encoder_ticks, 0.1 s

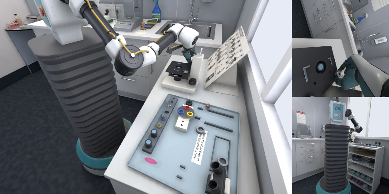R joints 4 47 101 62 -60 -59, 483 -415 957, 35 -23 -91, 56 83 0, 9, tips 15 30 125, 15 64 126, 6 43 74, -10 40 66, -21 39 60. Torso joints 449. Base. Camera -228 -880 1382, 48 60 -65, 77 -64 -3
2092,2580,3200,2759,1361,1378,9,15,30,125,15,64,126,6,43,74,-10,40,66,-21,39,60,449,0,0,2048

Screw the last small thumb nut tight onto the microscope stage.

2078,2550,3228,2644,1372,1504,0,15,36,123,16,55,123,7,43,73,-10,41,66,-21,39,59,449,0,0,2048
